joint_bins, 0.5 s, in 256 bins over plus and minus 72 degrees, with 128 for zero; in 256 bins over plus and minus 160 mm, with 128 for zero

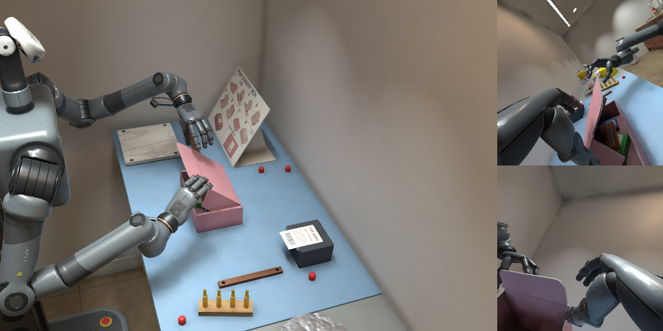R joints -26 20 -4 135 107 -20 -63, 477 -120 1063, 67 66 -34, 47 -3 88, 52, tips 17 13 124, 27 81 125, 6 81 124, -16 81 121. L joints 21 39 -8 111 93 -74 -43, 541 121 1059, 9 -41 -91, -19 89 -42, 94, tips 17 9 123, 29 -102 125, 6 -102 124, -17 -101 121. Torso joints 730. Base. Camera 173 -1274 2059, 30 74 -60, 94 -35 4

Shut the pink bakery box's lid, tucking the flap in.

138 157 104 134 142 176 110 111 128 132 128 128 124 128 128 124 128 128 124 128 128 128 128 128 128 128 128 248 128 128 128 128 128 128 128 128 128 128 128 128 128 128 128 128
